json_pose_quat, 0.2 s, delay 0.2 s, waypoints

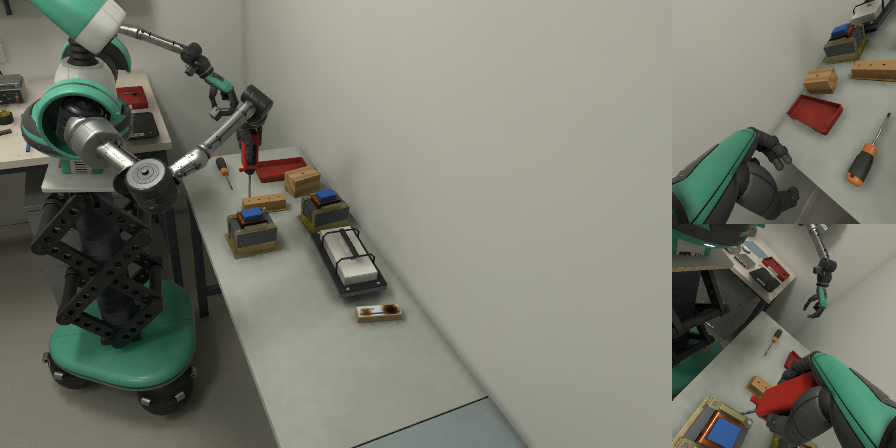R 434 -188 291, 7 -1 -100, -13 99 -2, 36, tips 17 20 125, 21 71 126, 4 71 125, -13 70 121, -27 68 109. L 411 319 192, 0 0 -100, -96 30 0, 30, tips 15 -24 124, 24 -69 125, 6 -69 125, -10 -41 66, -21 -39 60. Base. Camera 282 -1471 1005, 26 76 -59, 96 -26 8
{"right": {"position": [0.434, -0.188, 0.291], "rotation": [0.034, -0.065, 0.997, -0.009], "gripper": 0.036, "thumb": [0.017, 0.020, 0.125], "index": [0.021, 0.071, 0.126], "middle": [0.004, 0.071, 0.125], "ring": [-0.013, 0.070, 0.121], "little": [-0.027, 0.068, 0.109]}, "left": {"position": [0.411, 0.319, 0.192], "rotation": [0.002, -0.594, 0.805, 0.002], "gripper": 0.030, "thumb": [0.015, -0.024, 0.124], "index": [0.024, -0.069, 0.125], "middle": [0.006, -0.069, 0.125], "ring": [-0.010, -0.041, 0.066], "little": [-0.021, -0.039, 0.060]}, "base": [0.000, 0.000, 0.000]}

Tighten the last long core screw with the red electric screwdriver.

{"right": {"position": [0.512, -0.169, 0.273], "rotation": [0.029, 0.108, 0.994, -0.018], "gripper": 0.020, "thumb": [0.013, 0.056, 0.112], "index": [0.020, 0.051, 0.120], "middle": [0.004, 0.060, 0.121], "ring": [-0.012, 0.061, 0.119], "little": [-0.028, 0.069, 0.109]}, "left": {"position": [0.410, 0.319, 0.192], "thumb": [0.015, -0.025, 0.124]}}
